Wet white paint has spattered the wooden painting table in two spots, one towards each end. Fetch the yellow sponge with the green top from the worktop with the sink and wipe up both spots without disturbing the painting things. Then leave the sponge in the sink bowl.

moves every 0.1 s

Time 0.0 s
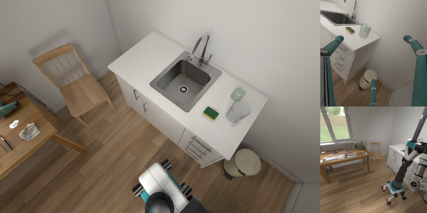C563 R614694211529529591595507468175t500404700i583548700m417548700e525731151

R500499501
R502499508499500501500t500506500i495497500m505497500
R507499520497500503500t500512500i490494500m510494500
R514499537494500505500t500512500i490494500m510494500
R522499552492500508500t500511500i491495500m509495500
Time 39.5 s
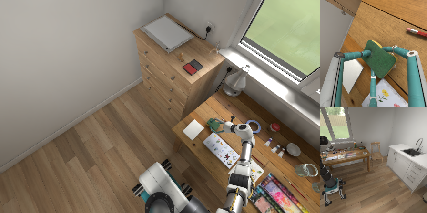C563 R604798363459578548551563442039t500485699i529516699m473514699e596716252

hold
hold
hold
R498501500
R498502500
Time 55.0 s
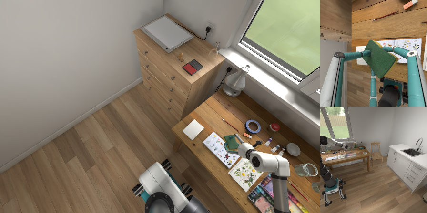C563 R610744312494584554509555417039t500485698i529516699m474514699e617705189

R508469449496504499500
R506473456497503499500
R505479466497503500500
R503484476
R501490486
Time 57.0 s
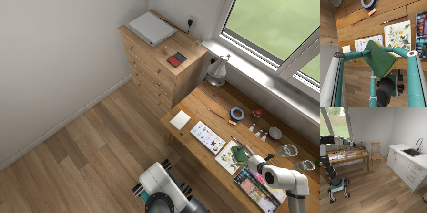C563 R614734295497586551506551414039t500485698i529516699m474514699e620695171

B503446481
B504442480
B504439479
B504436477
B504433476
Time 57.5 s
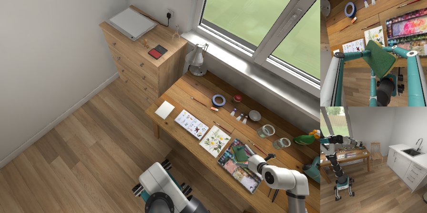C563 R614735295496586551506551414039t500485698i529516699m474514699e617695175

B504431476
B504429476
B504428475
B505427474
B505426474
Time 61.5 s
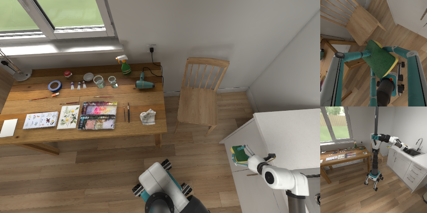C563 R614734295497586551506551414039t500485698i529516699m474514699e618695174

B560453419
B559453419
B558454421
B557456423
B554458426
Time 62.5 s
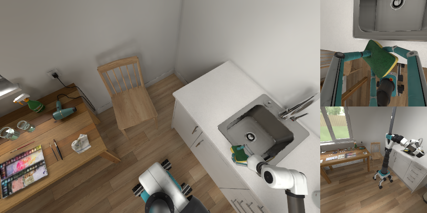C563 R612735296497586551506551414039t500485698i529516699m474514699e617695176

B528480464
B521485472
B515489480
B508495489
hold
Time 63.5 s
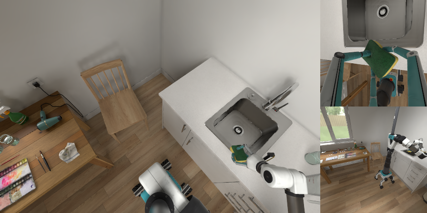C563 R613735296497586551506551414039t500485698i529516699m474514699e619695174

hold
hold
hold
R499500512500501500500
R501502525501502500500
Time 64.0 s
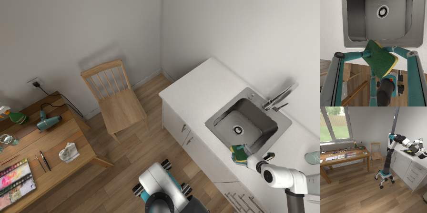C563 R613735297497586551506551414039t500485698i529516699m474514699e619695175

R502505543502503500500
R505507556503504500500
R504508565503504500500
R505509568503504500500
R506512569503505500500
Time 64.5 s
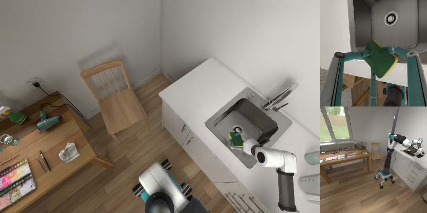C563 R615738320499584554501554416039t500485698i529516699m474514699e620702194

R507515567504505499500
R510522564504505499500
R512530559504504499500
R516540551
R519548543
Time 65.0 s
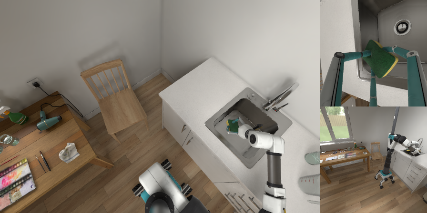C563 R621749344502582557497557418039t500485698i529516699m474514699e617708214

R522554533
R523559526
R522562520
R520564517
R518564514
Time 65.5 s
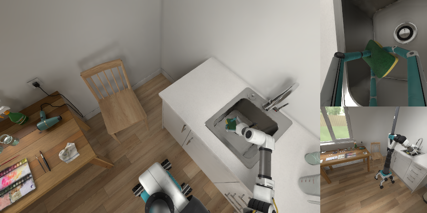C563 R630773354502582557497557418039t500485698i529516699m474514699e612713224

R515561511
R511555508
R507546506
R504534504
R503524503
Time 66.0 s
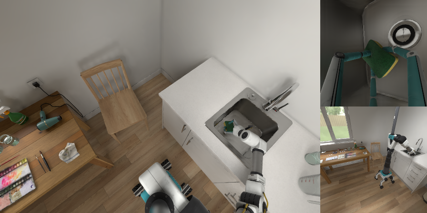C563 R634793357502582557497557418039t500485698i529516699m474514699e606718231

hold
R500506501
hold
hold
hold
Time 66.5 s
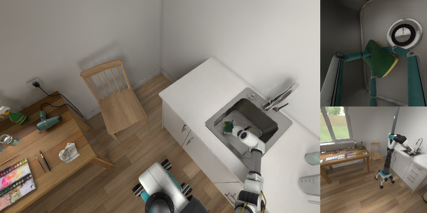C563 R635796357502582558497558418039t500485698i529516699m474514699e604718232

hold
R498501500
R498503500
R498505499
R499506500
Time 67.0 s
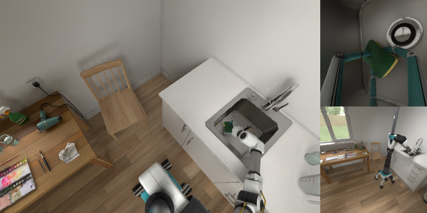C563 R635797357502582558497558418039t500485698i529516699m474514699e604719232

R499507500
R499507500
R498506500
R499506499
R499507500
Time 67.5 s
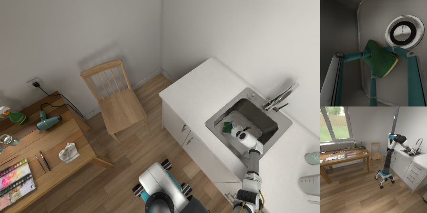C563 R635800357502582558497558418039t500485698i529516699m474514699e603719233

R499507500
R499507500
R499497500
hold
hold
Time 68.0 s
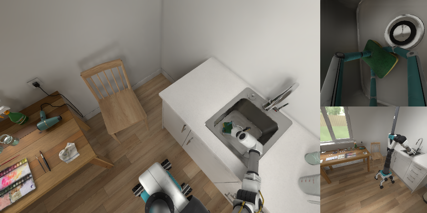C563 R635800357502582558497558418039t500486698i529516699m474514699e603720234

hold
hold
hold
Rt500501500i494497499m505499499
Rt500486502i503503500m496504500
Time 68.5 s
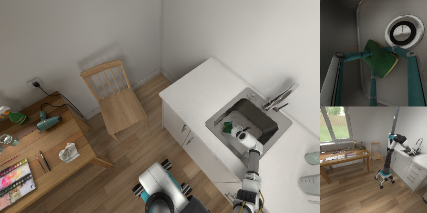C563 R635800357502582558497558418040t500484699i530516700m473514699e603719234

Rt500468502i513509500m484511501
Rt500464501i516511500m481512501
Rt500472499i514509500m484511500
Rt500489499
Rt500498499i506504499m494505499
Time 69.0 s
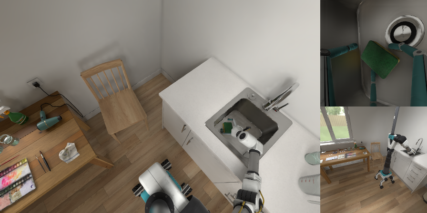C563 R635800357502582558497558418096t500444699i547526700m453526700e603719234

Rt500502500i505504499m495504499
R498496499i504504500m496504500
R498486499m497504500
R498471499m499503500
R498454499i498499500m502499500
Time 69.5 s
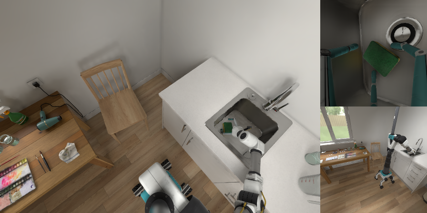C563 R635795357503582558497558418102t500446699i551530699m449530699e604719232

R495442498i497498500m503498500
R492437494m503497500
R487436491i498498500
R482437487i499499500
R479438484
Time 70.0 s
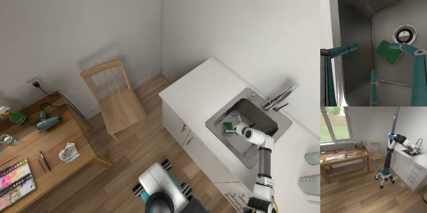C563 R631771354503582558497558419097t500446699i548528699m452527699e612713225

R476440482
R474442480e512488482
R472442479
R470444478
R468446476
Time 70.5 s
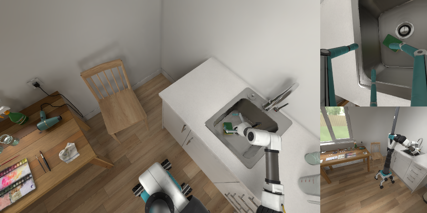C563 R621749346503581558497558419097t500446699i548528699m453527699e617708217

R467451476
R467460476
R470470478
R476479482
R483487488
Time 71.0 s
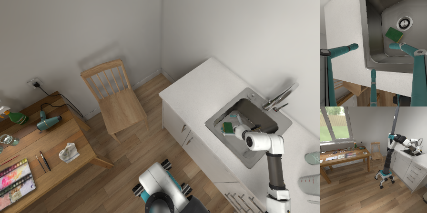C563 R610735338503582558497558419097t500446699i548528699m452527699e620704213

R490492494
hold
hold
hold
hold
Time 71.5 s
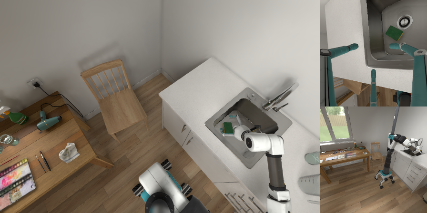C563 R608734337502582558497558418097t500446699i548528699m452527699e620703212

hold
hold
hold
hold
hold
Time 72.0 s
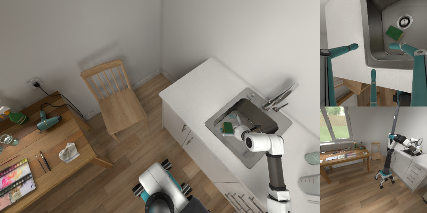C563 R608734337502582558497558418097t500446699i548528699m452527699e620703212

hold
hold
hold
hold
hold
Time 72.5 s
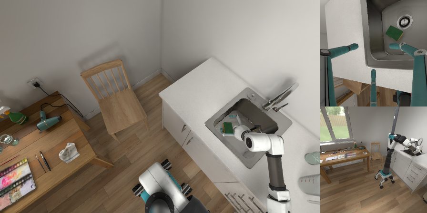C563 R608734337502582558497558418097t500446699i548528699m452527699e620703212

hold
hold
hold
hold
hold
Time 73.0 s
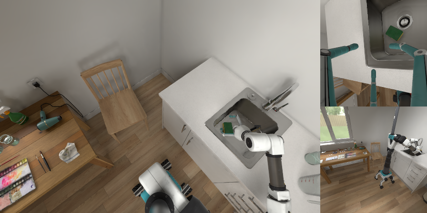C563 R608734337502582558497558418097t500446699i548528699m452527699e620703212

done
